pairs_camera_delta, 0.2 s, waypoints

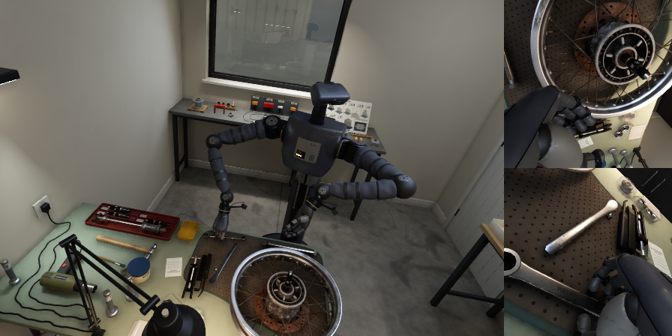R -158 376 1522, -11 83 54, -16 53 -84, 19, tips 17 24 107, 18 70 108, 6 44 72, -10 41 63, -22 39 56. L 154 263 1172, -85 37 -37, -9 -80 -60, 32, tips 15 -23 124, 21 -71 126, 4 -70 125, -13 -70 122, -27 -72 109. Base. Camera 1157, 11 -83 -54

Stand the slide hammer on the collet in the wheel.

R: position x=+0 y=-2 z=-2 grip=-1 thumb thumb_x=+0 thumb_y=+0 thumb_z=+0 middle middle_x=+0 middle_y=+0 middle_z=+1 ring ring_x=+0 ring_y=+0 ring_z=+2 little little_x=+0 little_y=+0 little_z=+2 | L: position x=+0 y=+0 z=+0 grip=-1 thumb thumb_x=+0 thumb_y=+0 thumb_z=+0 index index_x=+0 index_y=+0 index_z=+0 middle middle_x=+0 middle_y=-1 middle_z=+0 ring ring_x=+0 ring_y=+0 ring_z=+0 little little_x=+0 little_y=+0 little_z=+0 | base forward=+0 left=+0 turn_left=+0.0
